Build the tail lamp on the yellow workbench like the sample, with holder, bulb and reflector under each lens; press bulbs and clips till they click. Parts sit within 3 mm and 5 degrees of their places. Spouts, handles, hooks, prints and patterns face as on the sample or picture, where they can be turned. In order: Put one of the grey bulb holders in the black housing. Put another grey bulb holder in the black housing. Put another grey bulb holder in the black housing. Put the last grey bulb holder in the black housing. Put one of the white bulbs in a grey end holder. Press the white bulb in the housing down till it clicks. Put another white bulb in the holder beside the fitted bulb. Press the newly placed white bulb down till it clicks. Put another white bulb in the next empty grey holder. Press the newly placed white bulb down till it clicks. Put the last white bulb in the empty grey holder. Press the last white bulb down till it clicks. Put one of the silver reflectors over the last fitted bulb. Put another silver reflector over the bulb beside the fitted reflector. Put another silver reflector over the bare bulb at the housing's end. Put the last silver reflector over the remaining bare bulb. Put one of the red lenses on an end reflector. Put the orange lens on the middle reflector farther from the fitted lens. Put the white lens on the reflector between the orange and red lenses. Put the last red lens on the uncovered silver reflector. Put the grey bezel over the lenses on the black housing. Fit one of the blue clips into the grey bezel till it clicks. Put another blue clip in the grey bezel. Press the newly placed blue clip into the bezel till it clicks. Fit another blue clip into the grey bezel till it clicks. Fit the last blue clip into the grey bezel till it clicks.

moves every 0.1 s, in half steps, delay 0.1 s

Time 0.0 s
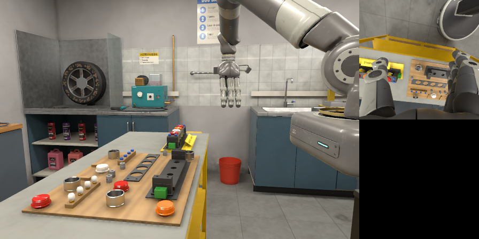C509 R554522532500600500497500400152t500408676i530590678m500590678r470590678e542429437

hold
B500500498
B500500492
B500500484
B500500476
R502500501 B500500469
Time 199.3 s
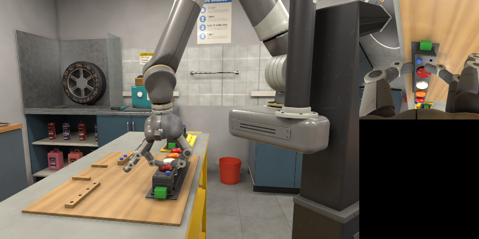C509 R490565436506599511401504516023t500476658i530619662m500522660r470624658e533410431

R498500504482500500500i500503497r500501499
R500500500491500500500
R501500498i500503497
Ri500503497
Ri500504496
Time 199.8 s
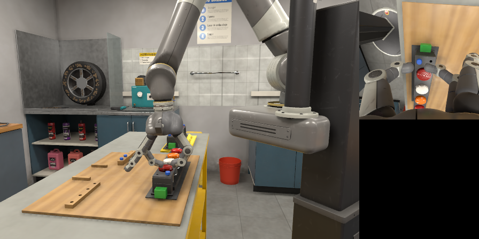C509 R490565436505600499401505515023t500476658i530616664m500522660r470623658e534409441

hold
Ri500506495
hold
hold
R500506500500502500500i500505496
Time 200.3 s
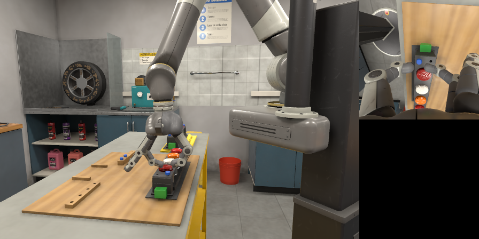C509 R490565436505600499401505515023t500476658i530618663m500522660r470623658e534409441

R500512500i500505496
R500516500i500505496
R500518500t500504500i500504496m500496500
R500514500t500505500i500503497m500495500
R500510500m500495500
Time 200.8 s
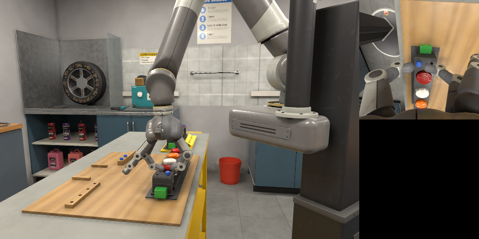C509 R490569436505600499401505516020t500477658i530623659m500520660r470623658e531411441

Rt500504500m500495500
Rt500503500m500495500
Rt500503500m500495500
Rt500504500m500495500
Rt500500499m500497498r500501499
Rt500504497i500495504m500492495r500498501
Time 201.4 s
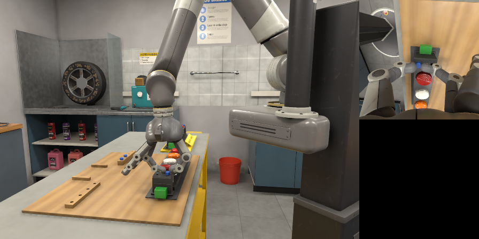C509 R490569436505600499401505516009t500482658i530624657m500514661r470623658e530412441

Rt500508494i500493506m500485490r500495504
Rt500516489i500493506m500474482r500495504
Rt500524483i500492506m500464470r500496503
R503502499t500525482i500492506m500463469r500496503
R503504499t500526481i500492506m500462468r500497502
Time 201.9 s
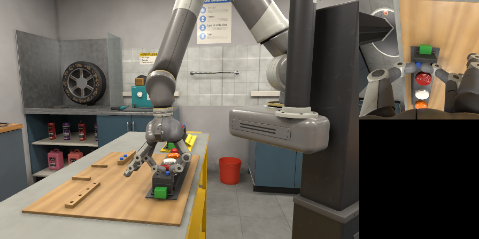C509 R490569436505600499401505516008t500482658i530617663m500513660r470614666e530412441

R503510499i500492505r500498501
R502516501i500492505r500499500
R502522501i500492505r500501499
R502526501i500492505m500461468r500503498
R500532500
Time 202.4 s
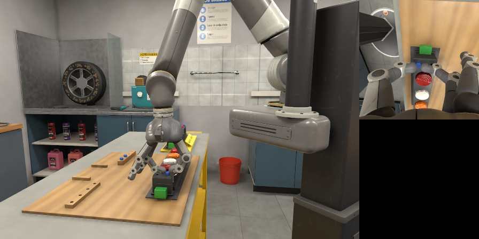C509 R490570436505600499401505516008t500482658i530605672m500514660r470604673e529412441

R500534500
R503534499i500499500m500461471
hold
hold
R503518499t500527483i500498501m500462472
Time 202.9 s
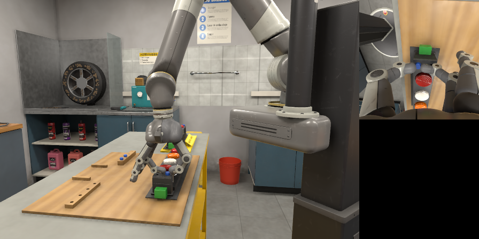C509 R490571436505600499402505517009t500481657i530599675m500513658r470604673e528413441

R503506499t500521488m500469480r500503498
R504504500t500507496i500499500m500488494r500501499
R504504500t500499499i500501499m500500499r500501500
Rt500497499m500502499
Rt500496499m500503499r500502499
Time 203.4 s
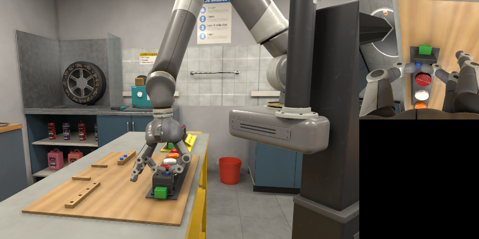C509 R490570436505600499401505516009t500481657i530597675m500513659r470603674e529412441

R503502499t500495500m500504500
Rt500497501i500512493m500507502r500510493
R500498500i500519488m500507502r500510493
R500484500i500520488m500504502r500515488
R498472504i500515489r500510492
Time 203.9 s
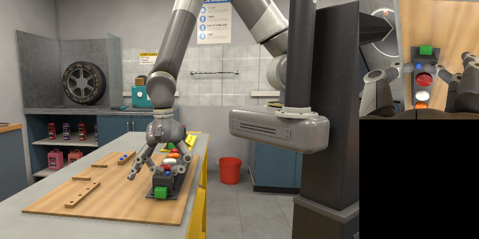C509 R490570436505600499401505516021t500476657i530612667m500521659r470613667e529412441

R493470514i500509493r500509492
R482474529r500506495
R463486560i500503498
R447496590e478516534
R439500606i500501499e470522541
